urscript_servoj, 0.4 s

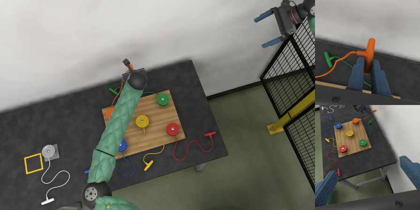R joints 73 36 -33 84 -81 94 -38, 894 -227 523, 14 74 -66, 99 -13 6, 110. L joints 77 44 -76 84 -126 64 44, 1035 316 223, 63 1 -77, 1 -100 0, 13. Torso joints 746. Camera 337 347 1541, 35 -7 -93, -29 -96 -3
servoj([1.2732, 0.6353, -0.5816, 1.4719, -1.4081, 1.6442, -0.6711]) # right
rq_move(0) # right
servoj([1.3480, 0.7706, -1.3208, 1.4628, -2.2035, 1.1136, 0.7721]) # left
rq_move(225) # left
set_torso([0.746])

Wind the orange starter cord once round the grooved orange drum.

servoj([1.2730, 0.6359, -0.5811, 1.4729, -1.4077, 1.6441, -0.6706]) # right
servoj([1.2705, 0.6630, -1.3480, 1.4065, -2.3165, 1.0665, 0.8654]) # left
rq_move(255) # left
